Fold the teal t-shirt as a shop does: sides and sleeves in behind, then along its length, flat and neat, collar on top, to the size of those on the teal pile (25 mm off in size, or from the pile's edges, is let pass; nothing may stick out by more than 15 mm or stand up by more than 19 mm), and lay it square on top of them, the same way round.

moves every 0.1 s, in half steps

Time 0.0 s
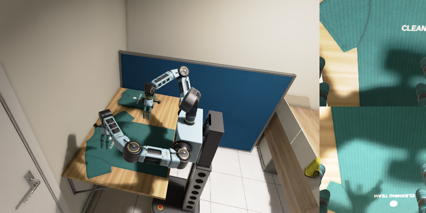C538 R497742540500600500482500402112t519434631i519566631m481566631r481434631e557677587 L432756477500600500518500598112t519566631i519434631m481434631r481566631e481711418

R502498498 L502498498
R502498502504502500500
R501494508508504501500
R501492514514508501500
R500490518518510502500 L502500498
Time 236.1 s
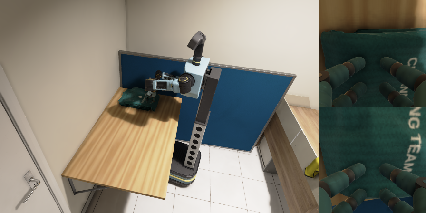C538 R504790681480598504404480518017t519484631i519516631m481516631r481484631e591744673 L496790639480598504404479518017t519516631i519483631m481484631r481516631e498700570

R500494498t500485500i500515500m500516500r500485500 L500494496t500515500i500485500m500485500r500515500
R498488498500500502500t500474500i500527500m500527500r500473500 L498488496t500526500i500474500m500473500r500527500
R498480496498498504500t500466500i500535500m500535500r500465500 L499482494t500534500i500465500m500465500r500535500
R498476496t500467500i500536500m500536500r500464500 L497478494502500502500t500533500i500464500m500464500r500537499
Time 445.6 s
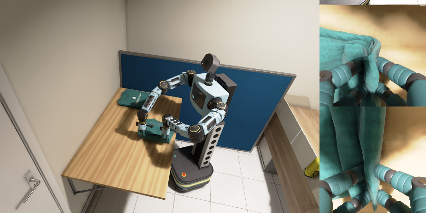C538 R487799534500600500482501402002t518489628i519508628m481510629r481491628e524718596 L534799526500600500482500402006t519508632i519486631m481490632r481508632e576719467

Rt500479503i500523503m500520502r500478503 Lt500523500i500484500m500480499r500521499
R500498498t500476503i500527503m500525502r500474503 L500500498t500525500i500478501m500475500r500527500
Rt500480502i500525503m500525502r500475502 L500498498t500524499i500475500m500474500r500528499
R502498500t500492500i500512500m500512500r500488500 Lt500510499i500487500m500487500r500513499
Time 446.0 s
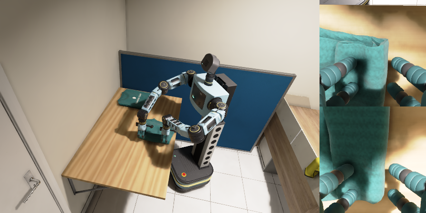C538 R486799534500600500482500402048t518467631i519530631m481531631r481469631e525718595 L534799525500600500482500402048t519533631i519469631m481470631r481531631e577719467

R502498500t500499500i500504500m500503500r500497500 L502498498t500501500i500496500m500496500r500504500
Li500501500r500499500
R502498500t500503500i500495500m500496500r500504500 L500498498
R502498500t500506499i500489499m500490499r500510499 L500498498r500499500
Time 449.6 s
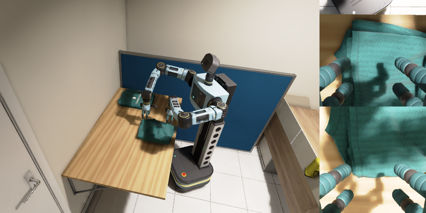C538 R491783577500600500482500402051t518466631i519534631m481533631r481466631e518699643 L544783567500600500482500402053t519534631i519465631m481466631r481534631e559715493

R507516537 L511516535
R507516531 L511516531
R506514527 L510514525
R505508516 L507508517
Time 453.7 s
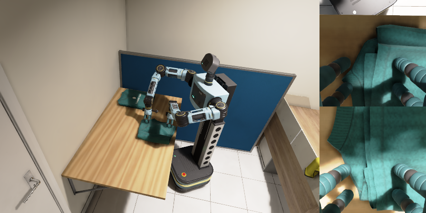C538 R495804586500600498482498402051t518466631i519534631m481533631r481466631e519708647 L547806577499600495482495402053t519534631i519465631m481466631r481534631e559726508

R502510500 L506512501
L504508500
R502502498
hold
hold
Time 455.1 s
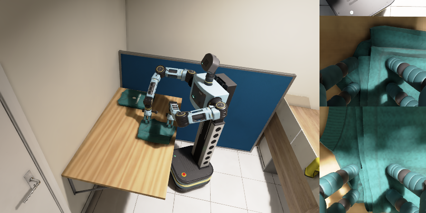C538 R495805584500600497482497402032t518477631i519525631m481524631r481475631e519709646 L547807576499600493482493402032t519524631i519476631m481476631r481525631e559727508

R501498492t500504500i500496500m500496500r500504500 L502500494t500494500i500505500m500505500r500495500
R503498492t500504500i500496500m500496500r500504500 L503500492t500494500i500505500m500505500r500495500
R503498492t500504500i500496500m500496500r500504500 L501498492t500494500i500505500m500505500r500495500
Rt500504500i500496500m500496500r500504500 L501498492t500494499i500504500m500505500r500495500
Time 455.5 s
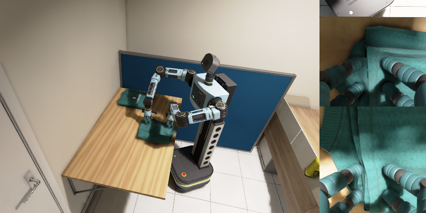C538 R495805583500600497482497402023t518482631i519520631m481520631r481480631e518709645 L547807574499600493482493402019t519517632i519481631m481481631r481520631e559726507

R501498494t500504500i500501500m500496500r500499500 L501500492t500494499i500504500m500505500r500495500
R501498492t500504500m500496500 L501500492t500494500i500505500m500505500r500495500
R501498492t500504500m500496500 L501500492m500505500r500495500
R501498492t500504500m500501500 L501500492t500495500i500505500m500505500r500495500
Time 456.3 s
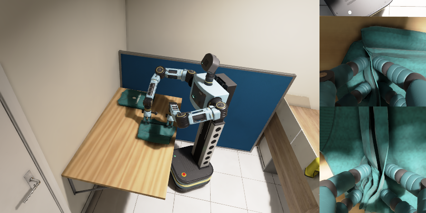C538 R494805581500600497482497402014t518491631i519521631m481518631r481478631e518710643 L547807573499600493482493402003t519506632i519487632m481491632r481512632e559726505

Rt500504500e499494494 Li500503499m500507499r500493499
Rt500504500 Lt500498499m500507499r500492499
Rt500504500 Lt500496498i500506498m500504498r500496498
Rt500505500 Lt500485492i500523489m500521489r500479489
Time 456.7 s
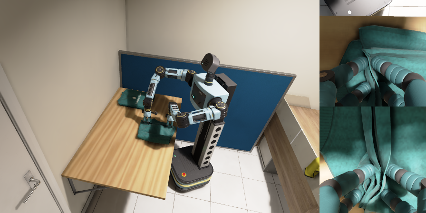C538 R494805580500600497482497402010t518496631i519522631m481518631r481478631e518709642 L546807572499600493482493402001t519505632i519487632m481491633r481511633e559726505

Rt500503500 Lt500475484i500538476m500535475r500464476
Rt500510494i500482494m500482493r500518494 Lt500468477i500545464m500543463r500457464
Rt500520486i500466483m500466482r500534483
Rt500525481i500459473m500460472r500542473 Lm500542464r500458465
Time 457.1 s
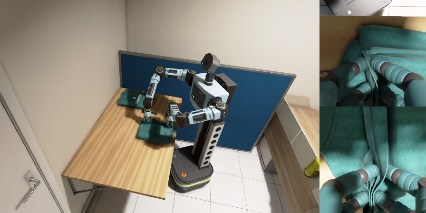C538 R494805580500600497482497402000t518500629i519517629m481507627r481489627e518709642 L546807572499600493482493402000t519504632i519489632m481493632r481510632e559726505

Rm500468477r500533478
Rr500532478
Ri500461474m500468476
R502496500 L502496498
R502488500 L504490500
R502480502 L504482500502500500500
R504474502 L504474500
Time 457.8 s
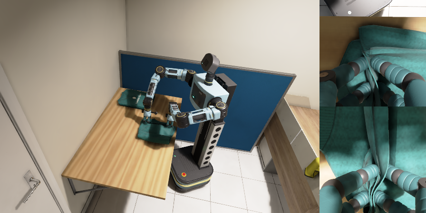C538 R494804581500600497482497402000t518500629i519516629m481507627r481490627e518708643 L547805572499600494482493402000t519504632i519489632m481493632r481510632e559725505

R502468502502500500500 L502468500504500500500
R502466502 L502462502504500498500
R502462502 L502460502506500499500
R502462504504500500500 L502460502
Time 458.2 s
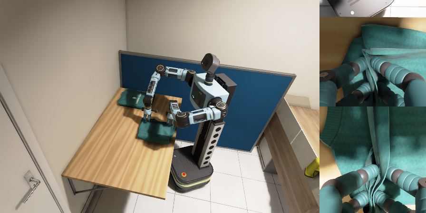C538 R494798581500600498482498402000t518500629i519516629m481507627r481490627e518706645 L547799573499600496482496402000t519504632i519489632m481493632r481509632e559723502

R502462504 L504462502504500500500
R502464504 L504462502504500498500
R502468502502500498500 L504466502504500498500
R502472502 L502472502504500498500
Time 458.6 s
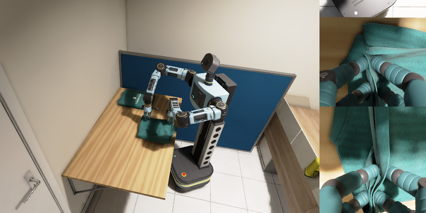C538 R494792582500600499482499402000t518500629i519516629m481507627r481490627e519703647 L547793573500600499482499402000t519504632i519489632m481493632r481509632e558720501

R502480500 L502480500
L502488500
hold
hold
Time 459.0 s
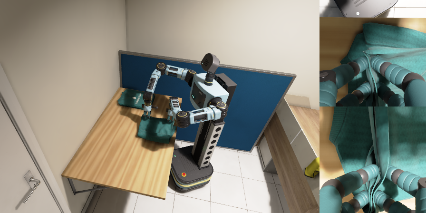C538 R494790582501600500482500402000t518500629i519516629m481507627r481490627e519702647 L547791574500600500482500402000t519504632i519489632m481493632r481509632e558719500

hold
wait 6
R502488498 L502488494
R502476496e500488498 L501474488
R501464490e500480496 L499462484
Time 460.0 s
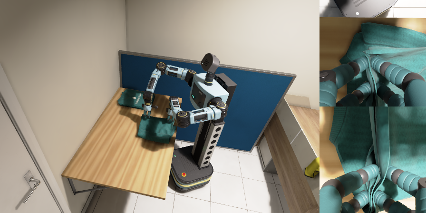C538 R494788582501600500482500402000t518500629i519516629m481507627r481490627e519702647 L546788573500600500482500402000t519504632i519489632m481493632r481509632e558719499

R499456486 L499456484e500470482
R498450482 L500452482
R496446480 L498446480
R496442476 L498442476
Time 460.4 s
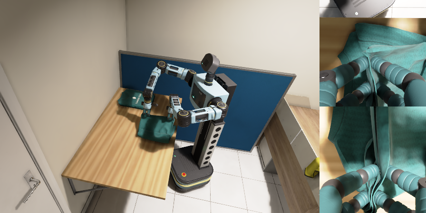C538 R493780579501600500482500402000t518500629i519516629m481507627r481490627e519698646 L546780569500600500482500402000t519504632i519489632m481493632r481509632e559713496

R496440472 L496440472
R497438468 L497440470
R495438465 L495438465
R493436463e497474468 L495438463
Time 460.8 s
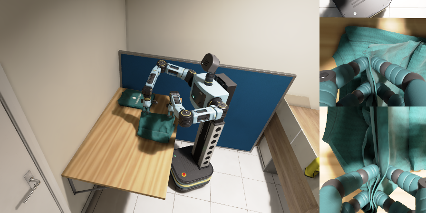C538 R492769574501600500482500402000t518500629i519516629m481507627r481490627e519695643 L545769564500600500482500402000t519504632i519489632m481493632r481509632e560708490

R493436461502500500500e497474464 L495438461500500500500
R494436457e498472458 L494438457502500500500
R494438455504500500500 L494440453
R492440451504500500500 L492440451504500498500
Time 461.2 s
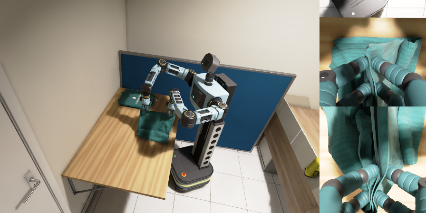C538 R491759567501600501482501402000t518500629i519516629m481507627r481490627e519690637 L543759557500600501482501402000t519504632i519489632m481493632r481509632e563704484

R492442449504500500500 L492444449504500498500
R492448449504500500500 L490448449504500498500
R492450449506500501500 L492452449504500498500
R492456449 L492456449504500498500
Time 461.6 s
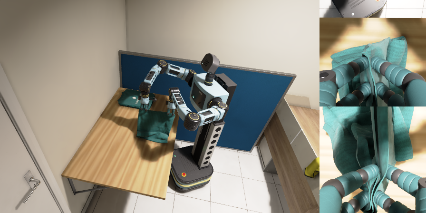C538 R489750558501600504482505402000t518500629i519516629m481507627r481490627e518687627 L542750548501600504482504402000t519504632i519489632m481493632r481509631e568701476

R492460449504500500500 L492462449504500500500
R492466451504500500500 L492466449504500500500
R492470453504500500500 L492470453
R494474455 L492474455504500498500
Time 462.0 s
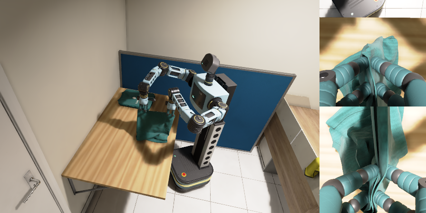C538 R487744549502600507482507402000t518500629i519516629m481507627r481490627e520687616 L540744540501600507482507402000t519504632i519489632m481493632r481509631e573699469

R493480459504500500500 L493480459
R495484463 L495484463
R497486470 L496486472502500500500
R498490482 L498490482
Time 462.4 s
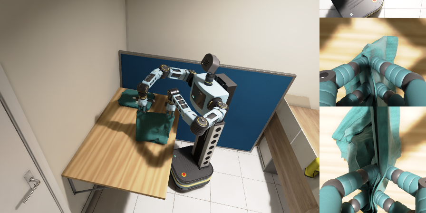C538 R486742543502600509483509402000t518500629i519516629m481507627r481490627e522687607 L539742533501600508482509402000t519504632i519488632m481493632r481509631e577699465

hold
hold
hold
L502500502
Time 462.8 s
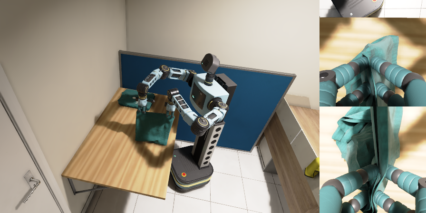C538 R486741542502600508483509402000t518500629i519516629m481507627r481490627e522687605 L538741533501600509482509402000t519504632i519488632m481493632r481509631e578699465

hold
R504498502 L502500502
R504498504
L502500504
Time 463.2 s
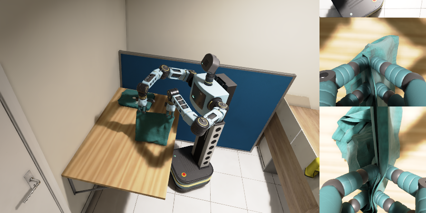C538 R486741542502600508482509402000t518500629i519516629m481507627r481490627e522687605 L538741533501600509482509402000t519504632i519488632m481493632r481509631e578699465

hold
hold
hold
hold
B503506500
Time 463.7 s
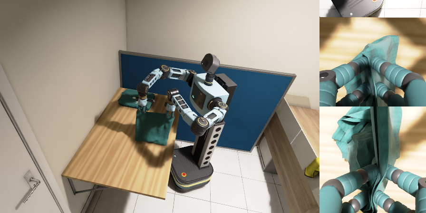C538 R486741543502600508482509402000t518500629i519516629m481507627r481490627e522687606 L538741533501600508482509402000t519504632i519488632m481493632r481509631e578699465

B510517500
B519531500
B525542501
B528548501
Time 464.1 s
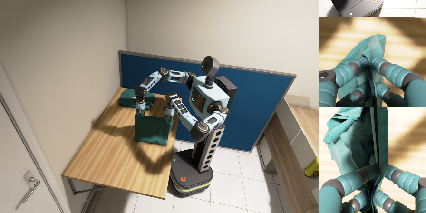C538 R482741527502600508483508402000t518500629i519516629m481507627r481490627e520688592 L535742517502600508482508402000t519504632i519488632m481493632r481509631e576699452

R502500494502500500500 B528548500
B525542500
B519531500
B510517500
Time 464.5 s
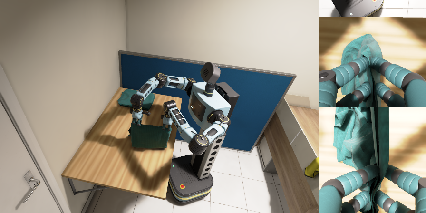C538 R479742507502600509483510402000t518500629i519516629m481507627r481490627e515687572 L532742497501600509482509402000t519504632i519488632m481493632r481509631e571699431

hold
hold
hold
hold
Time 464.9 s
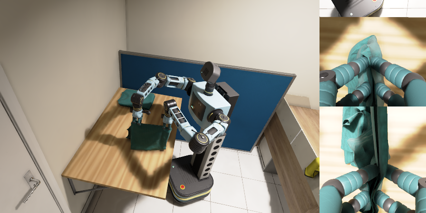C538 R479741509502600508483509402000t518500629i519516629m481507627r481490627e515687571 L532741499501600508482508402000t519504632i519488632m481493632r481509631e571699430

hold
hold
hold
hold
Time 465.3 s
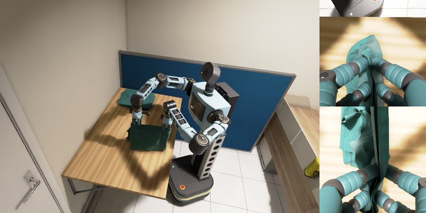C538 R479741508502600509483509402000t518500629i519516629m481507627r481490627e515687570 L532742498502600509482509402000t519504632i519488632m481493632r481509631e571699430

hold
R502498502
hold
hold
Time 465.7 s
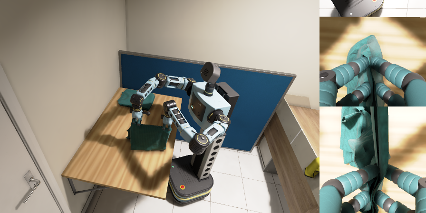C538 R479741508502600509483509402000t518500629i519516629m481507627r481490627e515687570 L532742498501600509482509402000t519504632i519488632m481493632r481509631e571699430

hold
hold
hold
hold
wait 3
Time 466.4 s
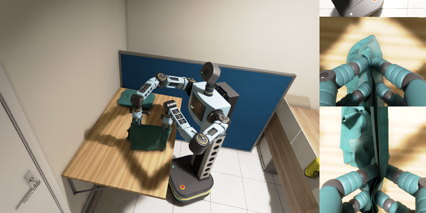C538 R479741508502600509483509402000t518500629i519516629m481507627r481490627e515687570 L532741498501600509482509402000t519504632i519488632m481493632r481509631e571699430

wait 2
Rt500503496i500492501r500501501
Rt500502497r500488504
Ri500491500
Ri500489498
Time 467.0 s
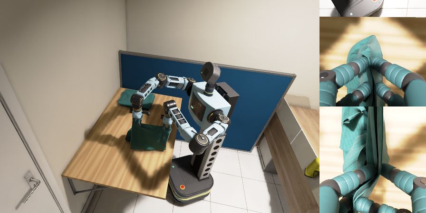C538 R479741508502600509483509402002t518497629i519514632m481485614r481474632e515687570 L532741498501600509482509402000t519504632i519488632m481493632r481509631e571699430

hold
hold
hold
hold
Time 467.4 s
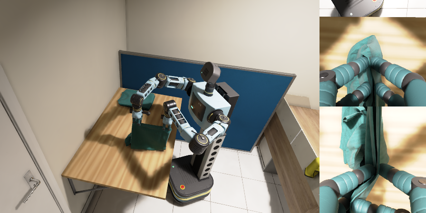C538 R479741508502600509483509402002t518495629i519513632m481483613r481473632e515687570 L532741498501600509482509402000t519504632i519488632m481493632r481509631e571699430

hold
Rm500503501
Rm500514511
hold
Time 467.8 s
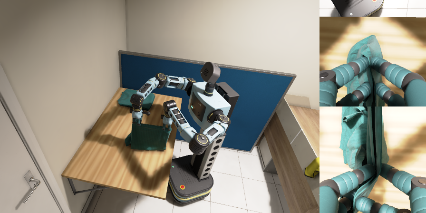C538 R479741508502600509483509402001t518496629i519513632m481490618r481476632e515687570 L532741498501600509482509402000t519504632i519488632m481493632r481509631e571699430

Rm500514509
Rm500516508
Rm500514507
Rm500511505
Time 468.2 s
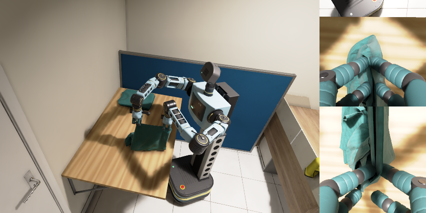C538 R479741508502600509483509402001t518496629i519513632m481507628r481477632e515687570 L532741498501600509482509402000t519504632i519488632m481493632r481509631e571699430

Rm500507504
hold
hold
Rm500492497r500510500
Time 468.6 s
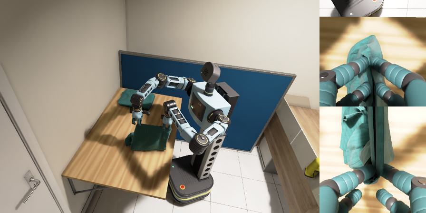C538 R479741508502600509483509402001t518496629i519513632m481512631r481478632e515687570 L532741498501600509482509402000t519504632i519488632m481493632r481509631e571699430

Rm500491497r500516495
Rr500517494
Rr500516494
Rr500512495
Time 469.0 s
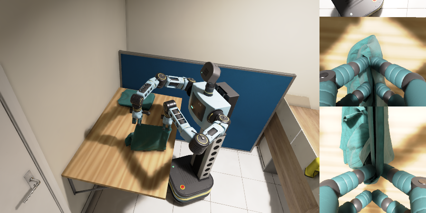C538 R479741508502600509483509402001t518496629i519513632m481506629r481493628e515687570 L532741498501600509482509402000t519504632i519488632m481493632r481509631e571699430

Rr500510496
Rr500508497
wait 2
R503490506500500502500 L504488504
R505478510 L503476508500500502500
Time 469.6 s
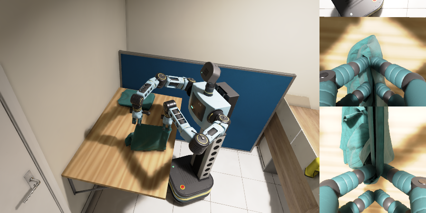C538 R479741508502600509483509402001t518496629i519513632m481508630r481496627e515687571 L532741498501600509482509402000t519504632i519488632m481493632r481509631e571699430

R505466514498500504500 L505464512500500504500
R505458516498500504500 L505458516
R506450519498500506500 L504450518498500506500
R506444521499500506500 L504446520498500506500
